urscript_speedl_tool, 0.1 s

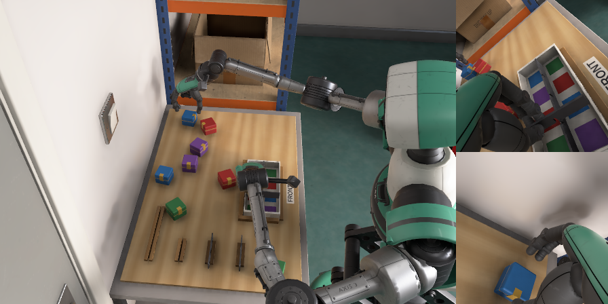R -129 941 1185, 1 100 0, -97 1 26, 60, tips 15 10 124, 24 84 125, 6 84 125, -10 40 66, -22 39 59. L 84 952 823, 0 99 10, -5 10 -99, 0, tips 15 -38 124, 23 -51 125, 6 -52 125, -10 -43 56, -22 -42 51. Base. Camera 1016, 1 70 72, 100 -1 0

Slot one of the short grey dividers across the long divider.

speedl(in_tool([0.000, 0.000, 0.000, 0.00, 0.00, 0.00]), a=5) # right
rq_move(97) # right
set_thumb([0.000, 0.000, 0.000]) # right
set_index([0.000, 0.000, 0.000]) # right
set_middle([0.000, 0.000, 0.000]) # right
set_ring([0.000, 0.000, 0.000]) # right
set_little([0.000, 0.000, 0.000]) # right
speedl(in_tool([0.002, 0.000, 0.031, 0.00, 0.00, 0.00]), a=5) # left
rq_move(255) # left
set_thumb([0.000, 0.000, 0.000]) # left
set_index([0.000, 0.000, 0.000]) # left
set_middle([0.000, 0.000, 0.000]) # left
set_ring([0.000, 0.000, 0.000]) # left
set_little([0.000, 0.000, 0.000]) # left
set_base([0.000, 0.000, 0.00])
